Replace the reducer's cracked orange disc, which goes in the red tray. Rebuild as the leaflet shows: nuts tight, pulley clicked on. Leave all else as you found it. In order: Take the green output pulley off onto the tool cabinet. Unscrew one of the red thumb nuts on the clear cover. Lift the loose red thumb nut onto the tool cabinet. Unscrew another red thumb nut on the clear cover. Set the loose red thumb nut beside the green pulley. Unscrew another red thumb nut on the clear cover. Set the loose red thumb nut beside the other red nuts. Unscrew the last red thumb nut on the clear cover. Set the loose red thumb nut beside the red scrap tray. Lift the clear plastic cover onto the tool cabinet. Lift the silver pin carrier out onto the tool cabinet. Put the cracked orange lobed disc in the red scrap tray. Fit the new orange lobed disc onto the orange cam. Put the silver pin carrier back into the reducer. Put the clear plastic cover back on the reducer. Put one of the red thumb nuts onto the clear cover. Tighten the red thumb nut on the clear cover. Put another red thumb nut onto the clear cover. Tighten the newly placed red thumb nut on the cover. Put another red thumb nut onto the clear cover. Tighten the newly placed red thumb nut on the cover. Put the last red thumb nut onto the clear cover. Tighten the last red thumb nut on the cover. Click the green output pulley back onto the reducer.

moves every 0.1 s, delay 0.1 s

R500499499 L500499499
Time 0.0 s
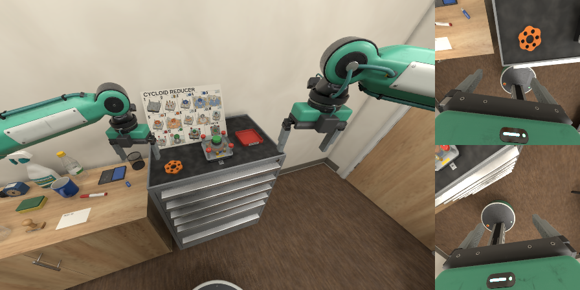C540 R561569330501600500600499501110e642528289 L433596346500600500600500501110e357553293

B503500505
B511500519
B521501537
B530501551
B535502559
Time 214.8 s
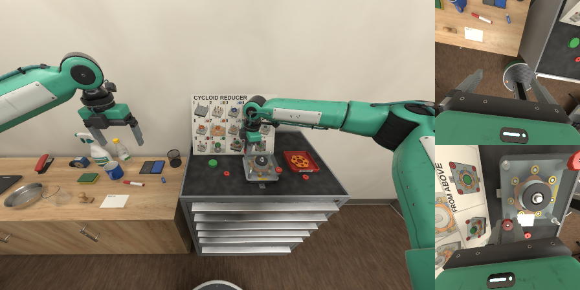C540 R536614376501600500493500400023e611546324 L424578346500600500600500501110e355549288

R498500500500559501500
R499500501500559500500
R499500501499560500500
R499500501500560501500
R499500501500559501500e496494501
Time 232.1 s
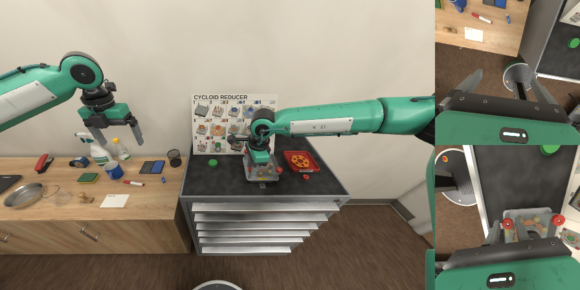C540 R536614348500600501489499599036e620536316 L424578346500600500600500501110e355549288

hold
R500499499500496500500
R500499499500475500500
R501499499500453500500e499505502
R501500499501443500500
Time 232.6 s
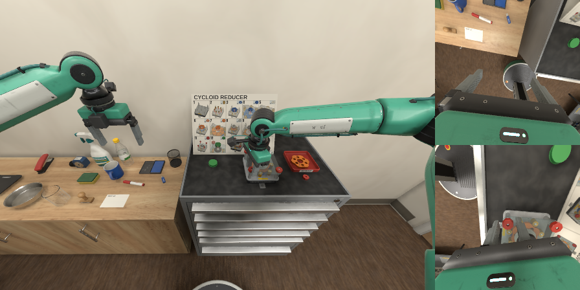C540 R536613348500600500454500589036e620537316 L424578346500600500600500501110e355549288

R501500499501441500500
R501499499500440500500e502506501
R501499499500441500500
R500500499501441500500
R500500499501441501500e500506501
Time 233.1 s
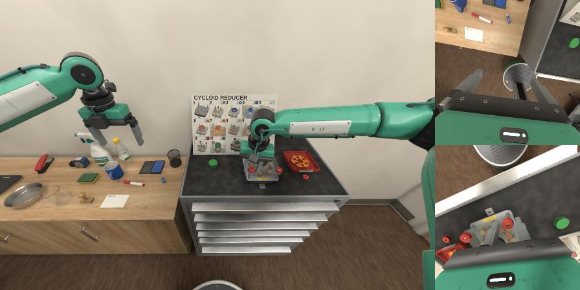C540 R536614348501600500400501497036e621541317 L424579346500600500600500501110e355549288

R501499499501441501500
R501499499501441500500
R501499499501441500500e498505502
R500499499501441500500
R500499499501441500500
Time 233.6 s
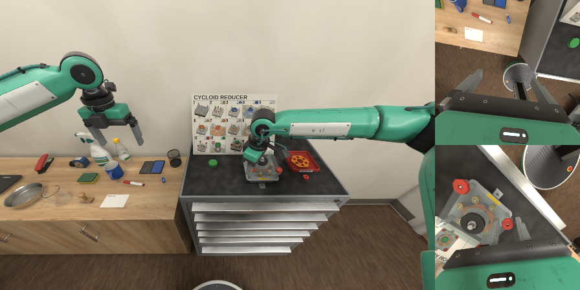C540 R536614348500600500459500409036e622543317 L424578346500600500600500501110e355549288

R501499498500441500500e500505501
R501499499500441500500
R501500499501440500500
R501500499501440500500e500504501
R500499499501441500500
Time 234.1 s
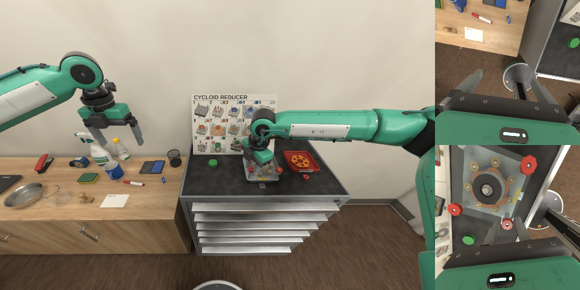C540 R537614348500600500565500424036e622546317 L424578346500600500600500501110e355549288

R500499499501441500500
R500500499500441500500e500504501
R501499499500441500500
R501499499501441500500
R501499498501441500500e499504501
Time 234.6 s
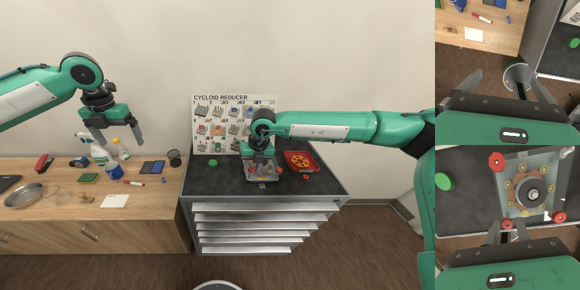C540 R536614348500600500597500526036e623549317 L424578345500600500600500501110e355549288

R500499498501444500500
R500499499500460500500
R501500499500478500476
R501500499500491500500
hold
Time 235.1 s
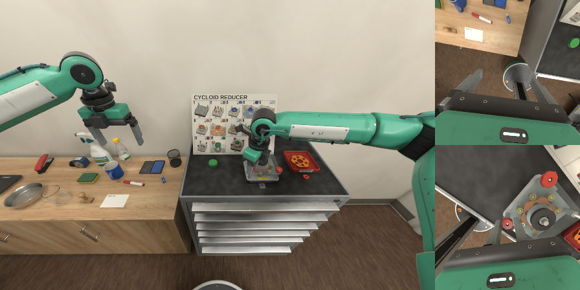C540 R536614348500600500563500578024e623550317 L424578346500600500600500501110e355549288

R500499499
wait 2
R500499499500525500500e498497501
R500499499500550500500
R500499499500558500500
R501499499499559500500e497496501
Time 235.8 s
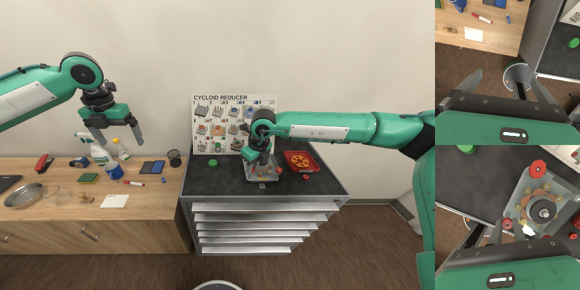C540 R536614348500600500592500540023e623549317 L424578346500600500600500501110e355549288

R501499499499559500500
R501499499499559500500
R501499499499559500500e497495501
R501499499499559500500
R501499499499559500500
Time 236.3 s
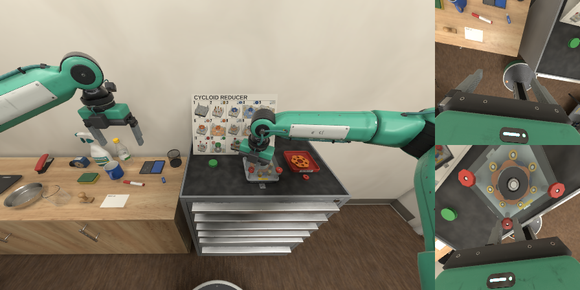C540 R536614348500600500576500435023e622546317 L424578346500600500600500501110e355549288

R501499499499559500500e497496501
R501499499499560500500
R502499499499560500500
R502499499499559500500e499495500
R502499498499559500500
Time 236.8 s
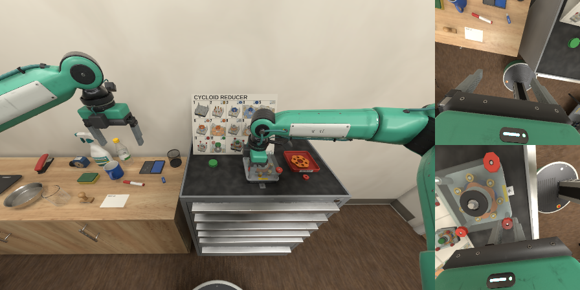C540 R536614348500600501474501403023e622544317 L424578345500600500600500501110e355548288

R501499498499559500500
R501499498499559500500e497495501
R501499498499559500500
R501499498499560501500
R501499498498560501500e498496500
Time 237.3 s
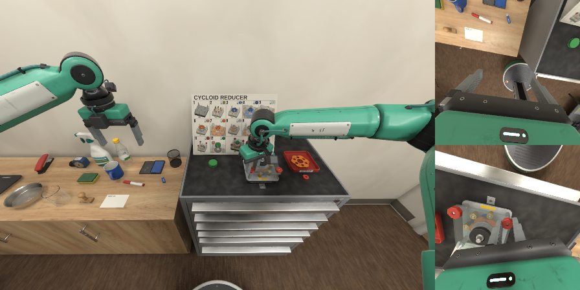C540 R536614348501600501404501470023e621541317 L424579345500600500600500501110e355549288

R501499498498559501500
R501499498499559500500
R501499498499559500500e496494501
R500499498499559500500
R500499498499556500500
